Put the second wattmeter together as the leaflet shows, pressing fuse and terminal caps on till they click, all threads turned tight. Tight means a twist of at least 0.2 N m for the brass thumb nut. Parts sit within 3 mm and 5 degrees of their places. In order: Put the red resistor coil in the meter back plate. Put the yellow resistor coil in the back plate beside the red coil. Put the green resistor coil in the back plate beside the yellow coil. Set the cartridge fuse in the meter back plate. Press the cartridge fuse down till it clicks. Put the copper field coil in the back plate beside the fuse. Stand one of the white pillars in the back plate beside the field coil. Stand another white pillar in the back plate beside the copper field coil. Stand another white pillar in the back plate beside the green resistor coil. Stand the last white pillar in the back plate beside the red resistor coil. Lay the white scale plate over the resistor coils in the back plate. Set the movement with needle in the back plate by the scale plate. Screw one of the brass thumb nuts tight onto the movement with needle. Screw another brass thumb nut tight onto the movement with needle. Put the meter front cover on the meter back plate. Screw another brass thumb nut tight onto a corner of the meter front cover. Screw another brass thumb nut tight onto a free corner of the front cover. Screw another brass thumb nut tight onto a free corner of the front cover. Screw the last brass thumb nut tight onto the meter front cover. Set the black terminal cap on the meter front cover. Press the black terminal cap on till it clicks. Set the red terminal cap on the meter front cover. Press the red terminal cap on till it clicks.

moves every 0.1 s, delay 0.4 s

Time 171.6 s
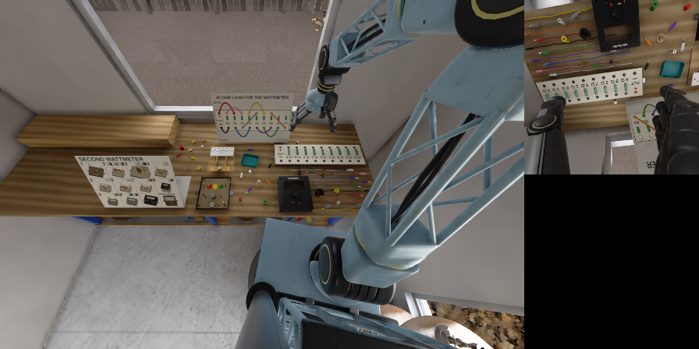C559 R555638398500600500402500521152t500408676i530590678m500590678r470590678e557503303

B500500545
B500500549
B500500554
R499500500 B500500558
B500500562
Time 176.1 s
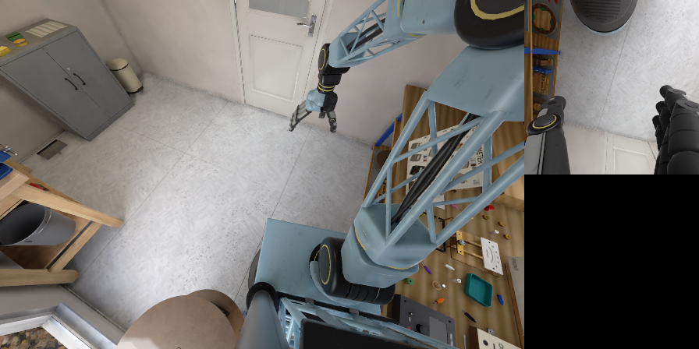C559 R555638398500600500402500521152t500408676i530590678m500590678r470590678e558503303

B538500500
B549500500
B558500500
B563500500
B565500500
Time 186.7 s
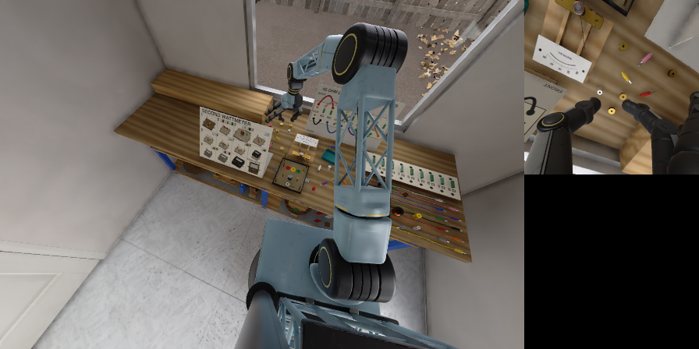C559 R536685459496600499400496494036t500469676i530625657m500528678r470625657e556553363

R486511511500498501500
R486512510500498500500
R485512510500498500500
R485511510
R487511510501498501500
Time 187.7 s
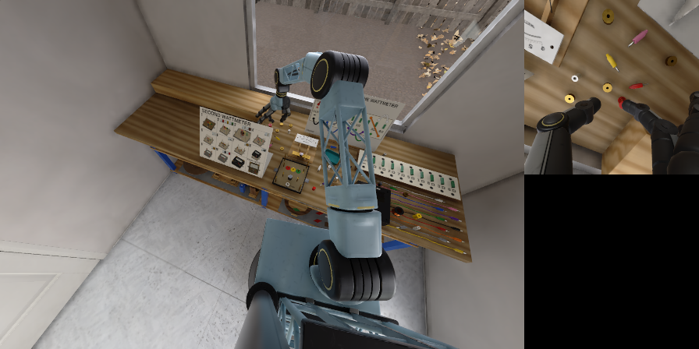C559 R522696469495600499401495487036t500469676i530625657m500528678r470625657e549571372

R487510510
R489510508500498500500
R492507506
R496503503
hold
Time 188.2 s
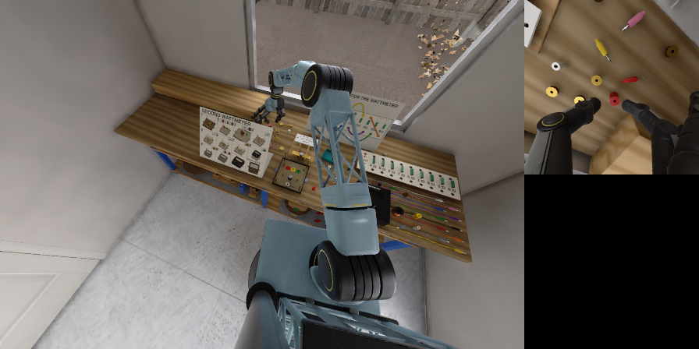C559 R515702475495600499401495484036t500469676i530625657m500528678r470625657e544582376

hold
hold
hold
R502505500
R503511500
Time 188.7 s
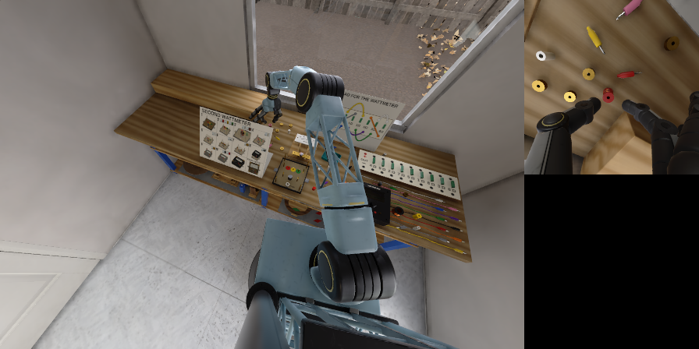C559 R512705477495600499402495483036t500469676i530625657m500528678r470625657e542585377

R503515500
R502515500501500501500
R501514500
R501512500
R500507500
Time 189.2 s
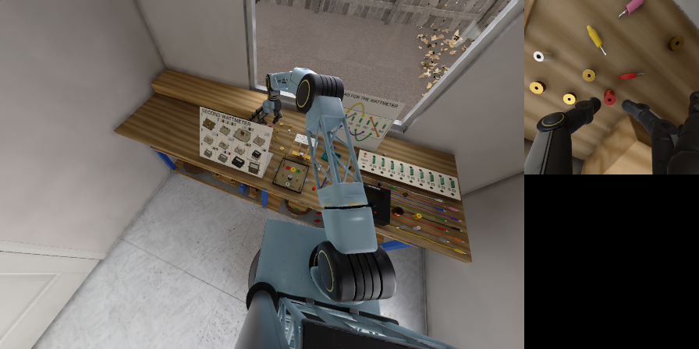C559 R513708476495600498402495483036t500469676i530625657m500528678r470625657e543587378

hold
R500500500
R500500500t500502500m500498500
Rt500505500m500495500
Rt500505500
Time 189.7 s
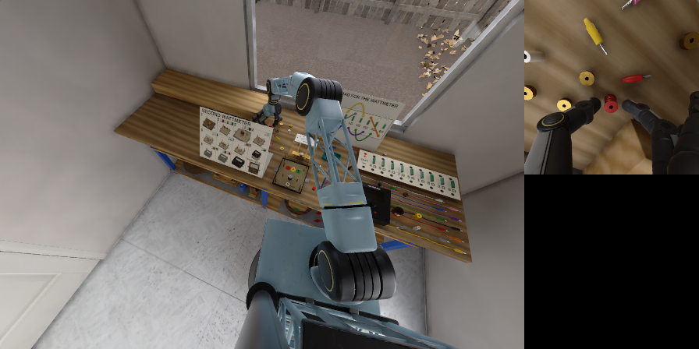C559 R513713477494600499402494483036t500469676i530625657m500528678r470625657e543590379

Rt500505500m500495500
Rt500505500m500495500
Rt500505500m500495500
Rt500505500m500495500
Rt500501500m500499500
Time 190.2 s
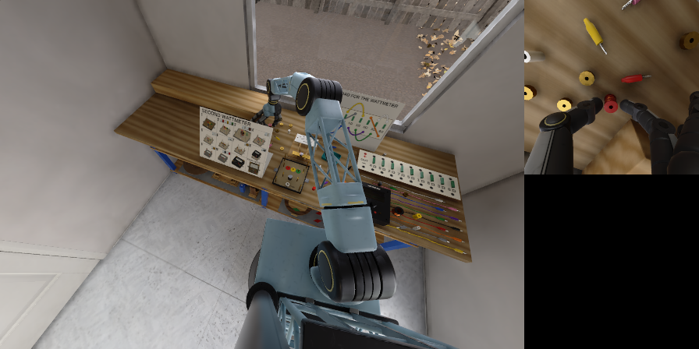C559 R513713477494600499402494483026t500474676i530625657m500524678r470625657e543590379

Rt500503499i500497502m500495498r500497502
Rt500504498i500493506m500492497r500493506
Ri500493506r500493506
Rt500506498i500492506r500492506
Ri500492506m500492498r500492506
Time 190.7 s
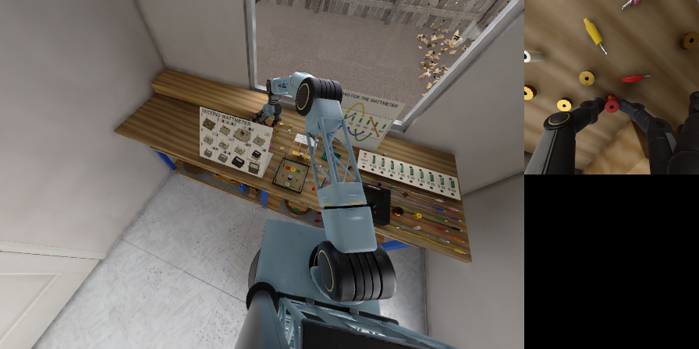C559 R513713477494600499402494483020t500477676i530624657m500520678r470624657e543590379

Ri500492506r500492506
Ri500492505r500492505
R500498500i500492505r500492505
R500489500i500492505m500492497r500492505
R503479498i500493504r500493504
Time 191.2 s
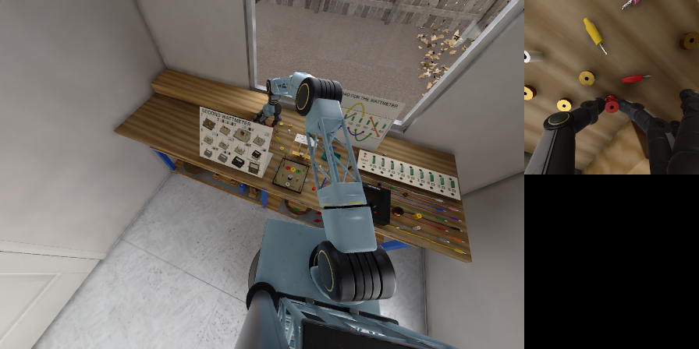C559 R513713477494600499402494483018t500478676i530611667m500520678r470611667e543590379

R515475487500498500500
R529478475500496500500
R538479467500495500500e524451484
R539479466499496500500
R538480465499496500500
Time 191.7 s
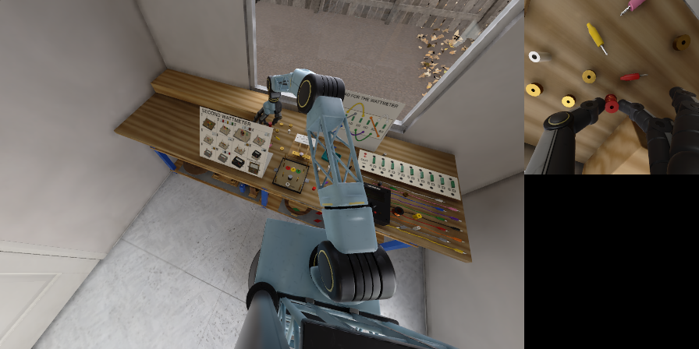C559 R515707475494600499402494482018t500478676i530601673m500520678r470601673e545583377

R538481464499495500500
R536481460499495500500
R532482457499495500500
R527485454499495500500
R522487451499495500500
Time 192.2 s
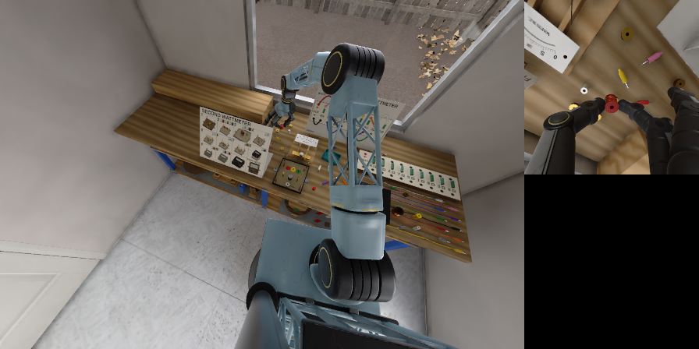C559 R535697457494600499404494474018t500478676i530601673m500519678r470601673e558559367

R515489448499495500500
R510492447499495500500
R504497446499495500500
R498502445499496500500
R491508446499497500500
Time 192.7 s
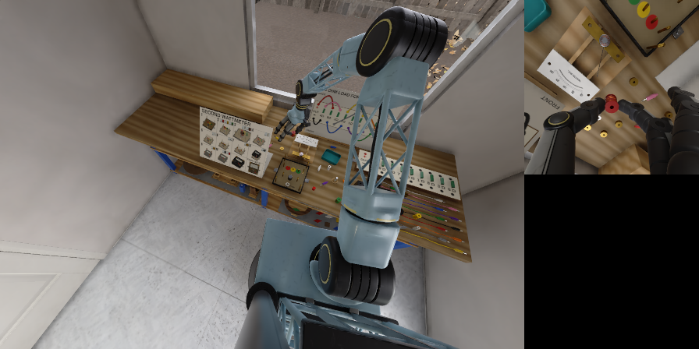C559 R547690432494600499406495465018t500478676i530601673m500519678r470601673e568540352

R485514450499497500500
R480521457
R479524464
R481521474
R486515484
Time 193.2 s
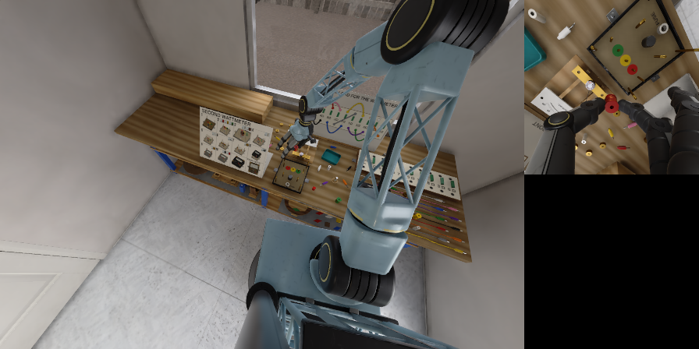C559 R545692405495600499409495458018t500478676i530601673m500519678r470601673e568529342

R493508492
hold
hold
hold
hold
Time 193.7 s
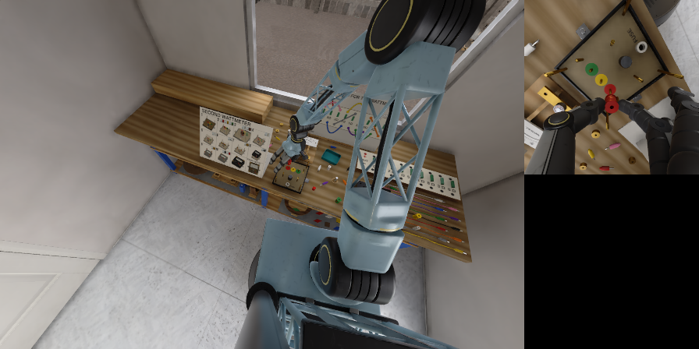C559 R537701392495600498409494458018t500478676i530601673m500519678r470601673e561530344

R500501500
R501503500
R501504500
R501504500
R501504500
R502505500500500501500
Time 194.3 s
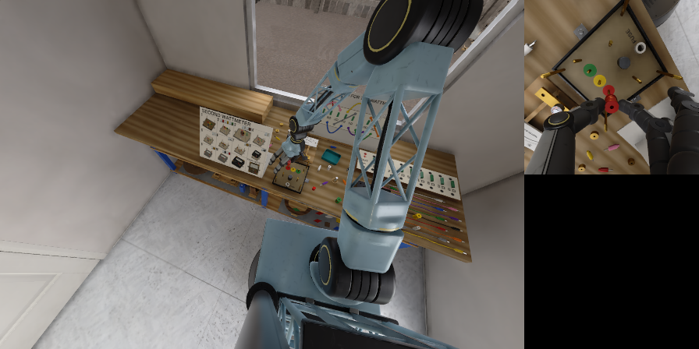C559 R537701392495600498409494458018t500478676i530601673m500519678r470601673e562530345

R502505500
R502505500
R500505500
R500505500
R500505500
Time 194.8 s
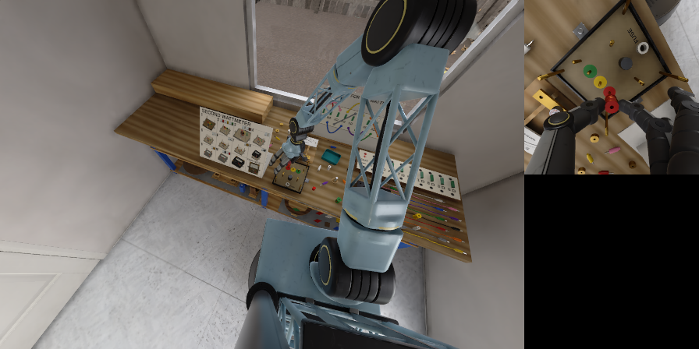C559 R538704392494600498409493458018t500478676i530601673m500519678r470601673e563532346

R500505500
R500505500
R500505500e497503503
R500505500e497503503
R500505500e498504503
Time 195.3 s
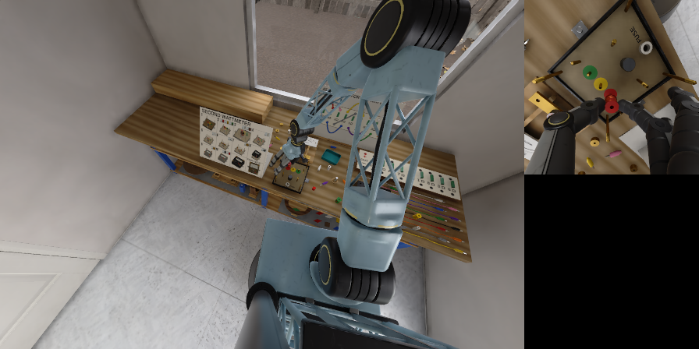C559 R538707392494600498409493458018t500478676i530601673m500519678r470601673e562534348

R501505500e499504503
R501505500e499504503
R500505500e499503503
R500505500e499503504
R500505500e499503504
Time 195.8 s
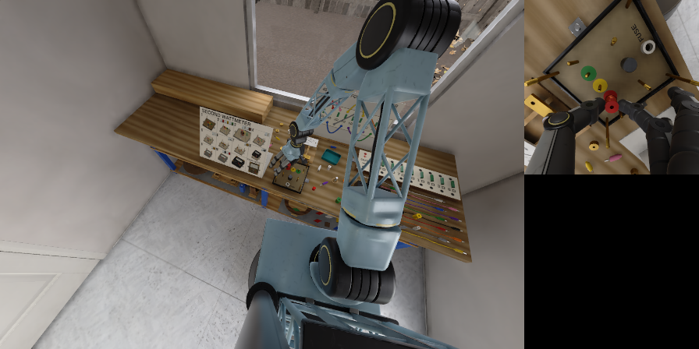C559 R538709392494600498409493458018t500478676i530601673m500519678r470601673e562536350

R500505500e499504503
R500504500e499503502
R500499500
hold
hold
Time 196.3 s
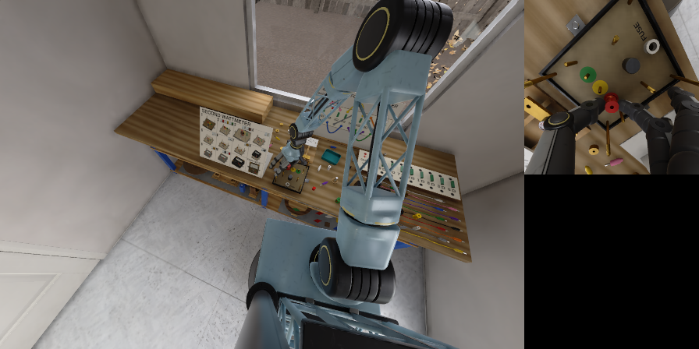C559 R538712393494600498409493458018t500478676i530601673m500519678r470601673e561538352

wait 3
Rt500503499m500495498
R500499499t500501500m500499500
Rt500499500m500501500
R500498500
R500494500t500499500m500501500
R500489500t500499500
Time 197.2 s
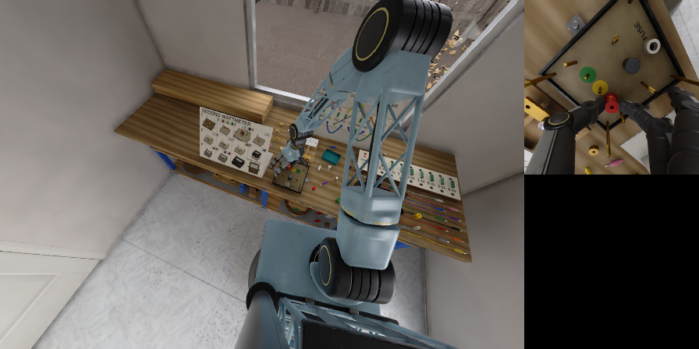C559 R538712393494600498409493458019t500478676i530601673m500520678r470601673e561537351

R500484500t500495500m500504500
R501482500t500495500i500511494m500505500r500511494
R501488500i500515490m500504500r500515490
Ri500516489r500516489
Ri500514490r500514490
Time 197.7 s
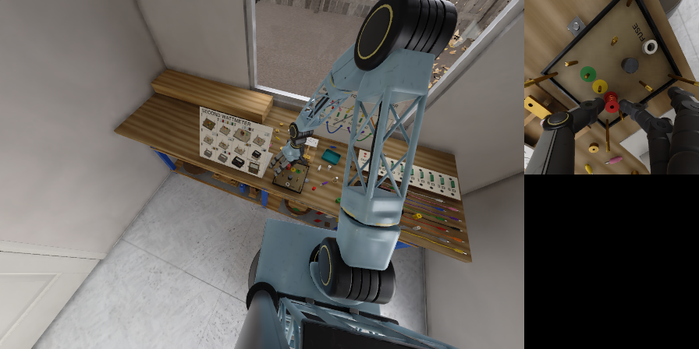C559 R538709392494600498409493458022t500477676i530601673m500522678r470601673e562534349

Rt500499500
R500498500t500498500i500506495m500501500r500506495
R501491499t500497500m500502500
R506483497t500498500
R518477491i500504496r500504496
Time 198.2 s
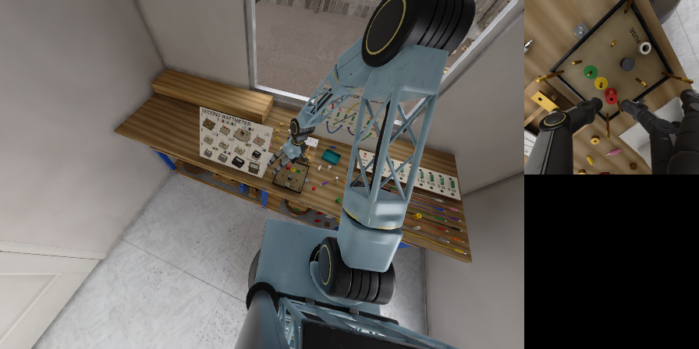C559 R538705392494600498409493458031t500472676i530622659m500526678r470622659e563532347

R532476486
R544482480
R550490477i500503497
R553496476i500503497
R553499476
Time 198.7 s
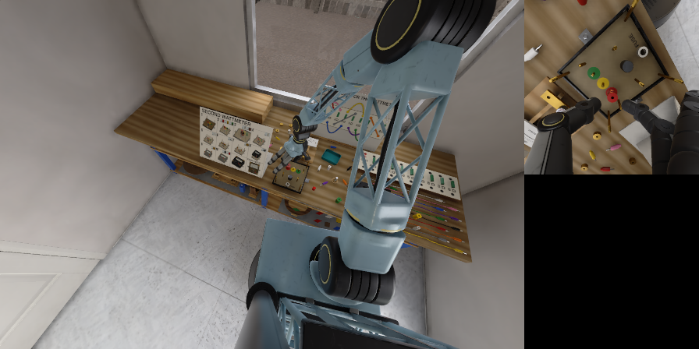C559 R543697390494600498409494458035t500470676i530621660m500528678r470621660e568526339

R553500475
R553500475i500503497
R553500476e526496482
R553500476
R553500476i500503497
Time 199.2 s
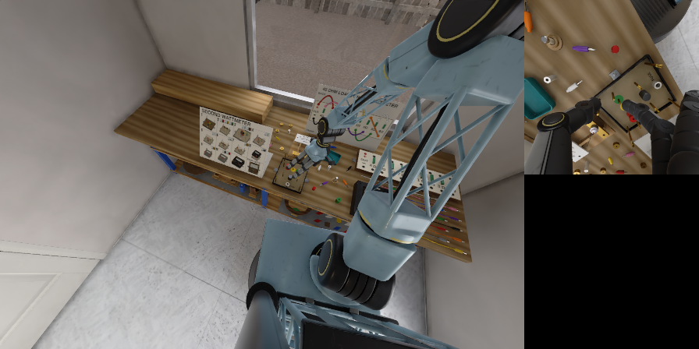C559 R568693378493600498410493458035t500470676i530621661m500528678r470622660e585521327

R553500475500500499500
R553500475i500503497
R553500476i500503497
R553501476i500503497
R553501475i500503497
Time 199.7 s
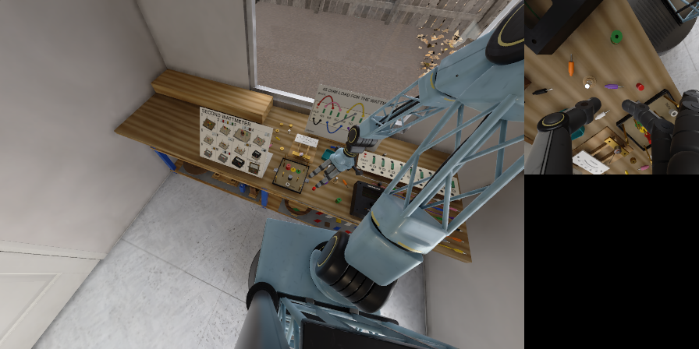C559 R596694365493600498410493458035t500470676i530619662m500528678r470622660e600520316

R553500475
R553500475i500505496
R553500476i500506495e520504479
R552500476500500499500e519505480
R552500476i500505496e520506478
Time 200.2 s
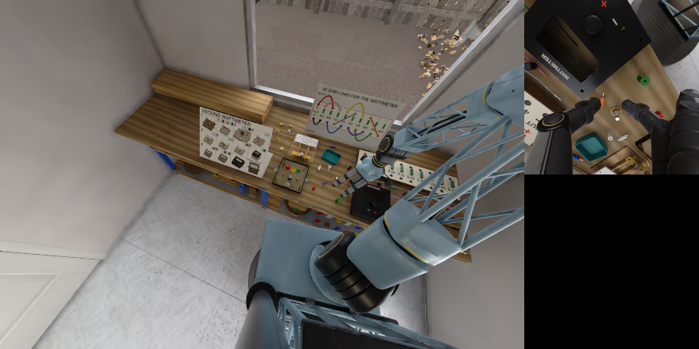C559 R623694352494600498410493458035t500470676i530616665m500528678r470622660e615521303

R553501475i500505496e522508477
R553501475i500505496e522509477
R553500476i500503497e521509478
R553500476e520510478
R553501476500500499500e520512479
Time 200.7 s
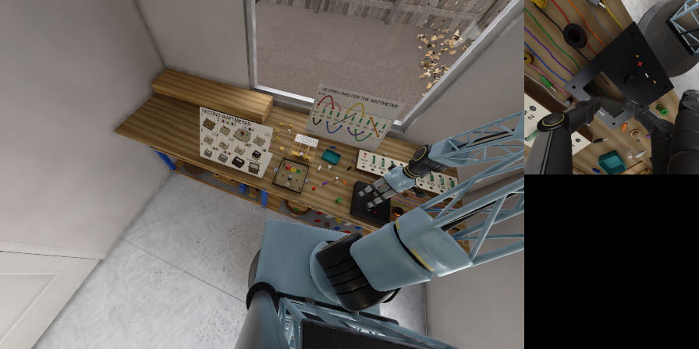C559 R650694339494600498410494458035t500470676i530620661m500528678r470622660e627525290

R552504476e521514480
R550508476e523518481
R545516479e528524478
R536523483e528527481
R521524490e522524487
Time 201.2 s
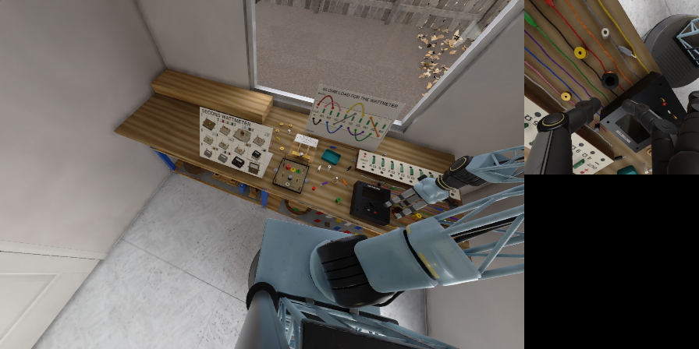C559 R678694326494600498410494458035t500470676i530624657m500528678r470622660e638531278

R508519497e515517491
R501510500500500498500r500503497e507508495
hold
Rr500505496
Rr500503497
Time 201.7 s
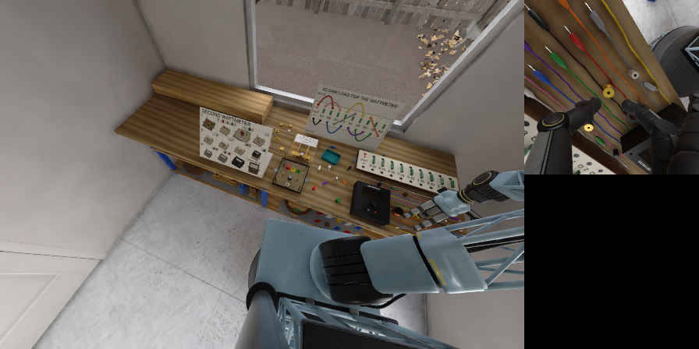C559 R695704317494600498410494457035t500470676i530624657m500528678r470622660e650543269

Rr500503497
hold
hold
R500508499
R501516497
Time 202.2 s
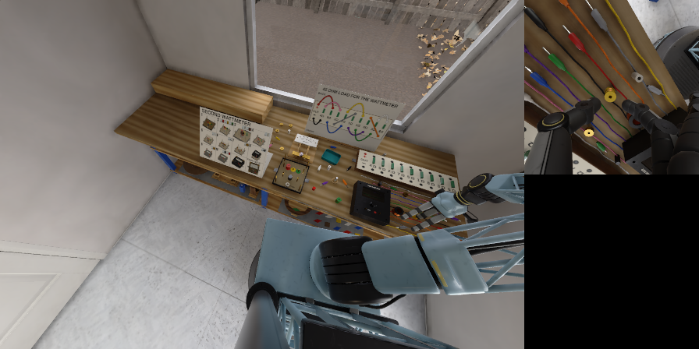C559 R696705317495600498410495458035t500470676i530624657m500528678r470624658e651544269

R501520498
R500517499
R499511499
hold
hold
Rt500502500m500498500
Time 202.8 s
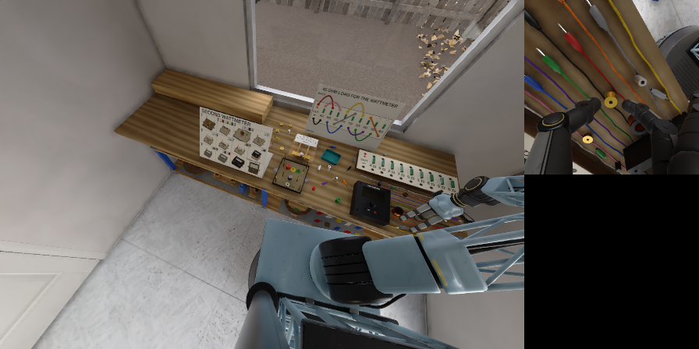C559 R696712316495600498410495457035t500470676i530624657m500528678r470625657e654548270

Rt500506500m500494500
R500500500
Rt500506500m500494500
Rt500506500m500494500
Rt500506500m500494500
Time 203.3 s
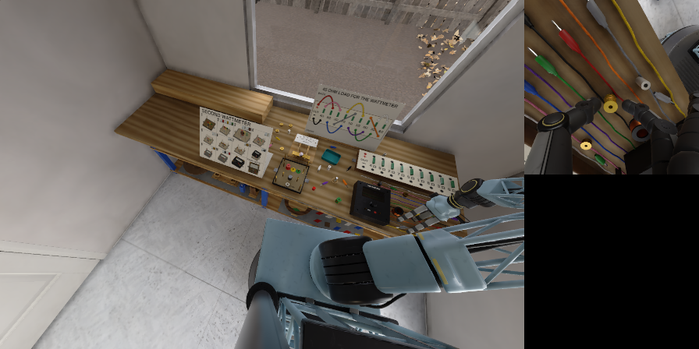C559 R696713316496600498410495458029t500472676i530624657m500525678r470625657e655549271

Rt500501499m500498499
Rt500503498i500498502m500494497r500498502
Rt500505498i500493506m500491497r500493506
Rm500492497
Ri500492506r500492506
